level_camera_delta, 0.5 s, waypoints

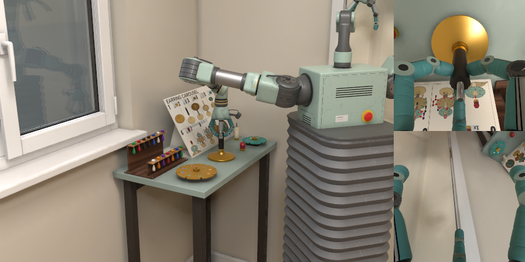R 647 114 1975, -10 91 41, -84 -30 46, 142, tips 0 -82 147, 71 41 147, -71 41 147. L 102 632 2061, 0 100 0, -9 0 -100, 21, tips 0 19 131, 15 -9 132, -16 -9 132. Base. Camera 729, 0 28 96, 100 2 0

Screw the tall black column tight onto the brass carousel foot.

R501500500500500500500 L499500499500500500485t500494496i490507493m509503496 B500500500
